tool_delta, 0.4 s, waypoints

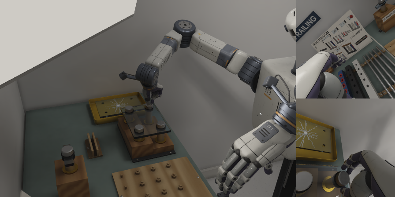R 7 673 1114, 0 100 0, 22 0 98, 34, tips 5 23 123, 24 74 126, 6 71 124, -10 41 58, -22 41 52. L 209 461 469, 0 100 0, 96 0 30, 96, tips 15 12 123, 21 -106 124, 4 -106 125, -13 -107 122, -28 -104 102. Base. Camera 1596, 0 50 87, 100 0 0

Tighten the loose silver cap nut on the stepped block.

R500500500500500500512t509493501i500503500m500507501r500499505l501499505 L500500500 B500500500
